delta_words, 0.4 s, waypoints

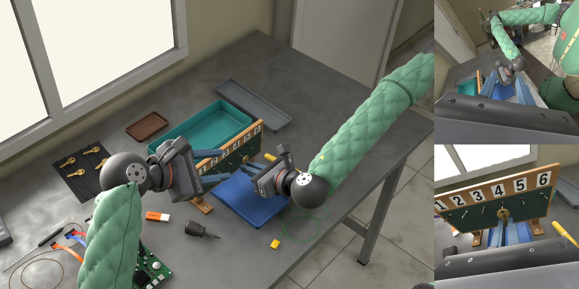R 68 993 896, -66 35 67, 71 0 70, 7. L -2 756 687, 78 39 48, 30 45 -84, 40. Base. Camera 1093, -1 71 70, 100 1 0

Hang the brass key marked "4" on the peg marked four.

R left 11 down 3 away 10 tipaway 0 close 7 L right 0 B500500500
